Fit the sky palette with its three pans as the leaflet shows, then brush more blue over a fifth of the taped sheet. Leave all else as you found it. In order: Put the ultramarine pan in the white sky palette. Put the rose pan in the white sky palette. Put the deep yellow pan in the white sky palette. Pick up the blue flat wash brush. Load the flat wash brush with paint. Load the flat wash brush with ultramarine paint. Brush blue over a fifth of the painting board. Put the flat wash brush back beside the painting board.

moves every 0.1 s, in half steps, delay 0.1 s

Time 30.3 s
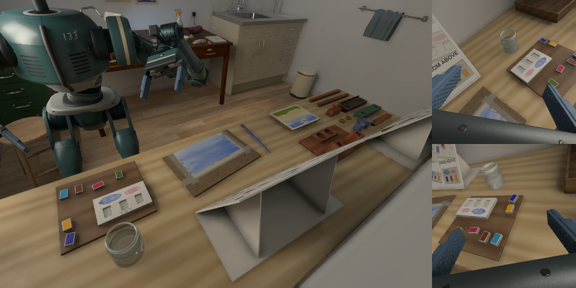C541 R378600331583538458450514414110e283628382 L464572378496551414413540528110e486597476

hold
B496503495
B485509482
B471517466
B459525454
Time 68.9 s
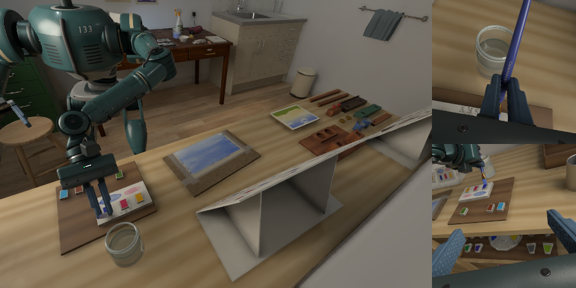C541 R360600359573538442434514426110e277628428 L443613312540565435415500447011e462562409

L492494510
L512492484
L524496465
L518508473
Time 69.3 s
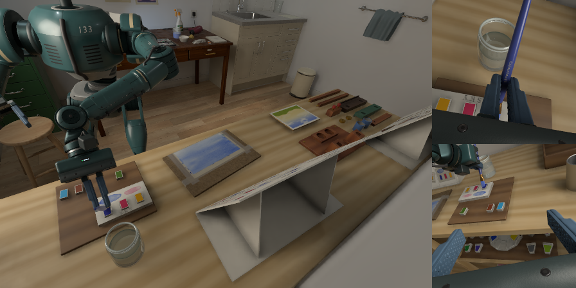C541 R360600359573538442434514426110e277628428 L443612313540566436415500447011e461562409

L502514493
L489508520
L478504535
L481500530
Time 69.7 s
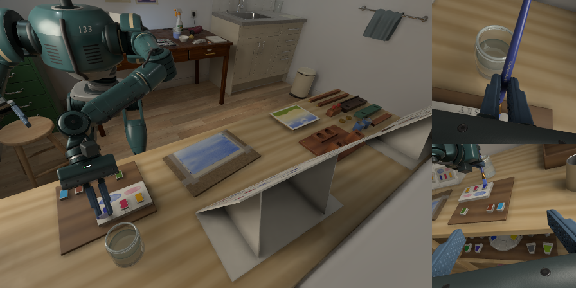C541 R360600359573538442434514426110e277628428 L443613312540565435415500447011e462562409

L493494512
L512492484
L524496465
L515508471
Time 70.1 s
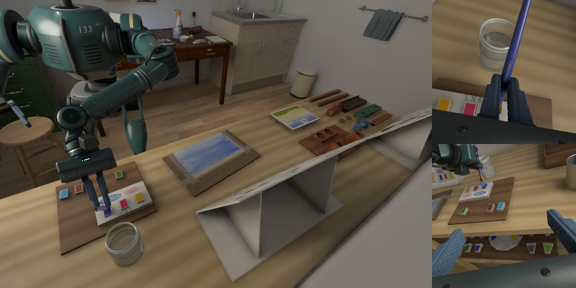C541 R360600359573538442434514426110e277628428 L443612313540566436415500447011e461562409

L502514493
L487508520
L480504534
L481500530
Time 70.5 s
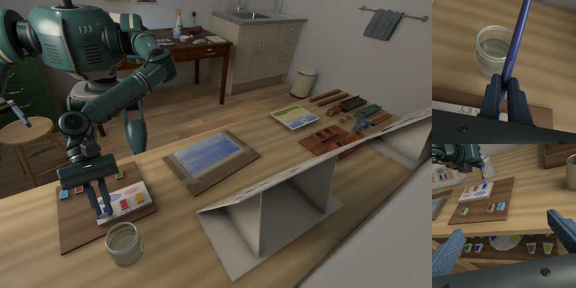C541 R360600359573538442434514426110e277628428 L443613312540565435415500447011e462562409

L493494512
L510492483
L524496465
L518508473e485504491
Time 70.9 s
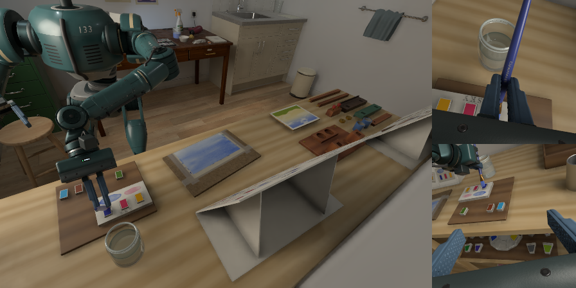C541 R360600359573538442434514426110e277628428 L443612312540566436415500447011e461562409

L503512495e495500497
L486508518
L478504535
L481500530
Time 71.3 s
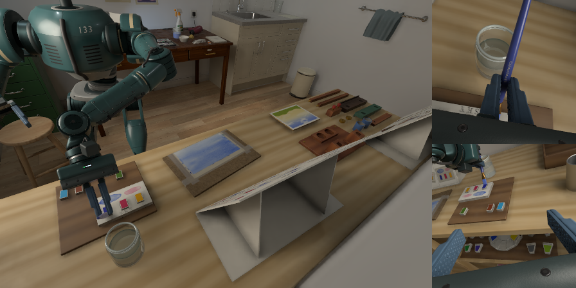C541 R360600359573538442434514426110e277628427 L443613312540565435415500447011e462562409

L493494512
L512492482
L524496465
L518508473
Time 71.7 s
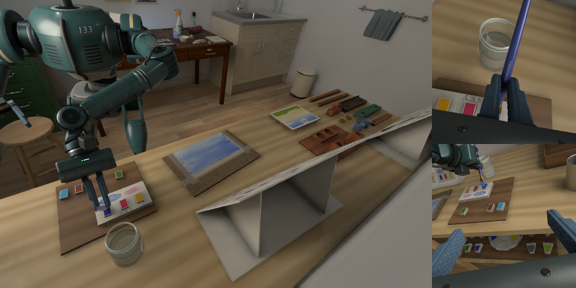C541 R360600359573538442434514426110e277628427 L443612312540566436415500447011e461562409

L503512495
L489508520
L480506534
L482506527
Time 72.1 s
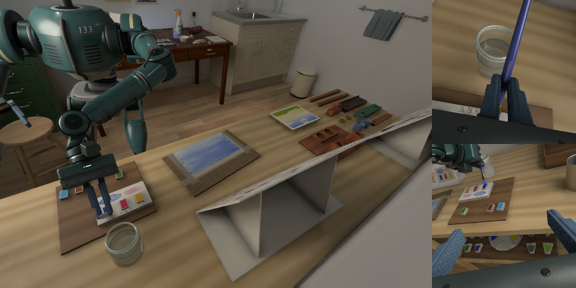C541 R360600359573538442434514426110e277628427 L443613312540565435415500447011e462562409

hold
hold
hold
L497498503500500500500
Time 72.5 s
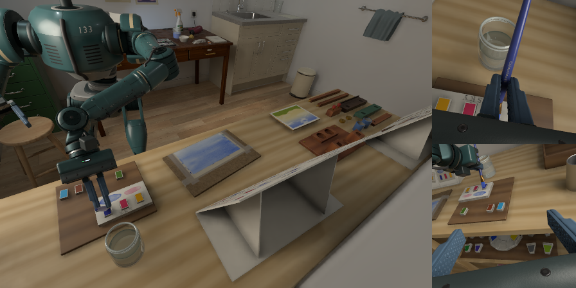C541 R360600359573538442434514426110e277628427 L442613315540565436415500447011e463562410

L498492501499500498500
L512492482
L524496465
L518506473
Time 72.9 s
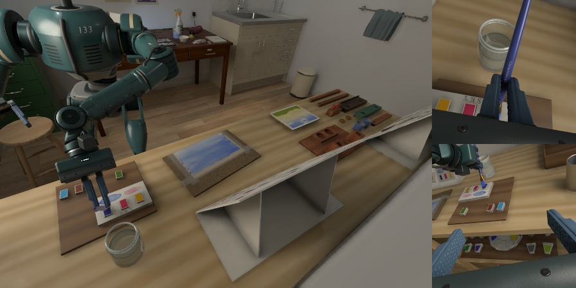C541 R360600359573538442434514426110e277628427 L443612313541565436415501447011e461562409

L502512493498500501500
L489508520
L480504534
L482494527
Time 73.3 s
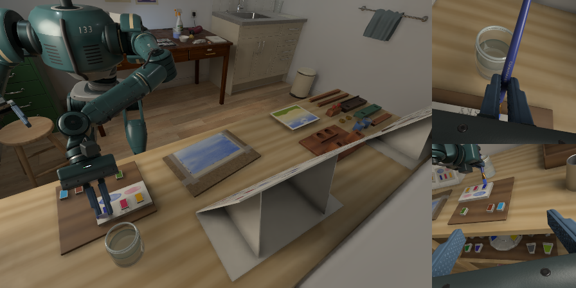C541 R360600359573538442434514426110e277628427 L443614313541564435415500447011e462563410

L492486510e502486501
L510490483e490490494
L522498465
L519508472
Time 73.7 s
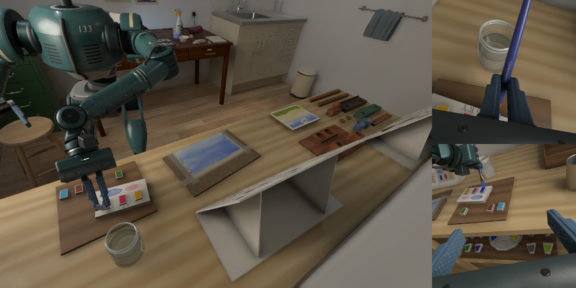C541 R360600359573538442434514426110e277628428 L443612313541565435415500447011e461561409

L504512493
L489510520
L480502532
L482492527
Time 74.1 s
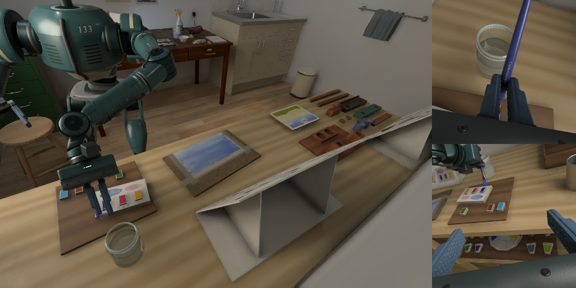C541 R360600359573538442434514426110e277628428 L443614313541564435415500447011e462562409

L492488510
L512490482
L523496463
L518508473
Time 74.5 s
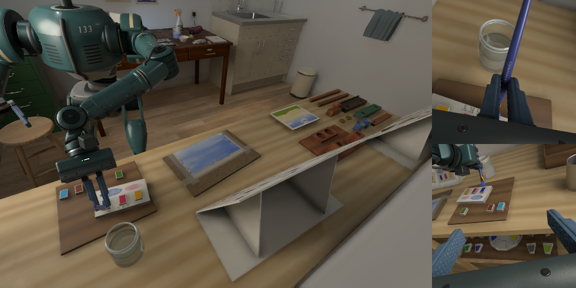C541 R360600359573538442434514426110e277628428 L443612312541564435415500447011e461562409

L503514495
L489510520
L480500532
L482492527
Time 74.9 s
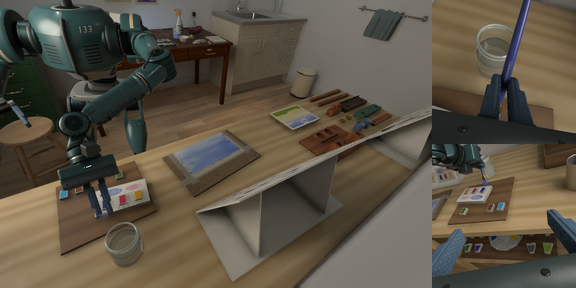C541 R360600359573538442434514426110e277628428 L443614313541564435415500447011e462562410

L494488510
L512490482
L523498463
L519508470
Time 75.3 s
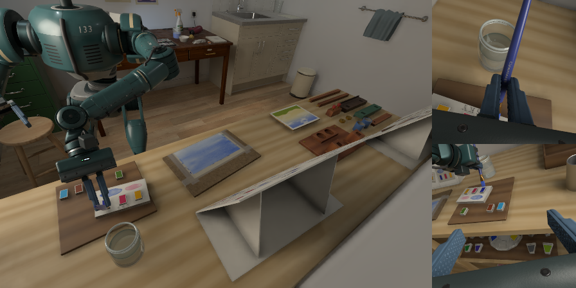C541 R360600359573538442434514426110e277628428 L443612313541564435415500447011e461562409

L502514493
L487508520
L480502534e515490509
L484492527e510482506
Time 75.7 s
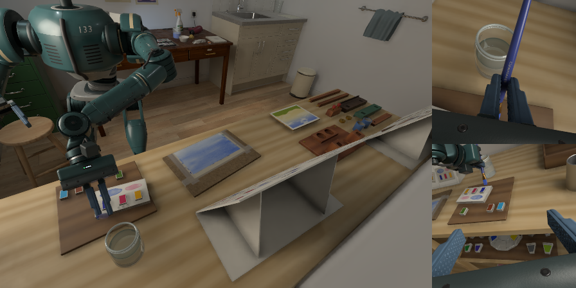C541 R360600359573538442434514426110e277628428 L443614313540564435415500447011e462562409

L494486508e502490501
L512490482e492502494
L524498465e485506491
L518508473
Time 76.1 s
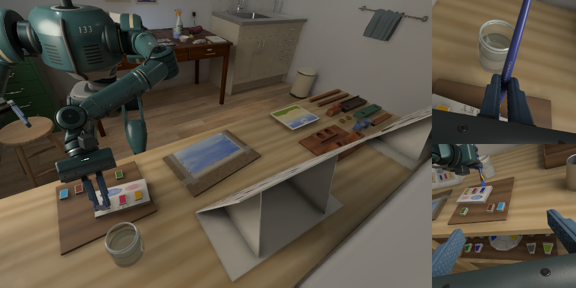C541 R360600359573538442434514426110e277628428 L443612312541565435415500447011e461561409

L502514493
L488510518
L480502532
L484492527
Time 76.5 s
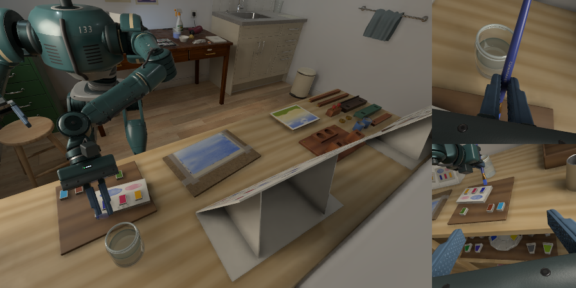C541 R360600359573538442434514426110e277628428 L443614312541564435415500447011e462562409

L494488510
L512490482
L522498465
L518508473
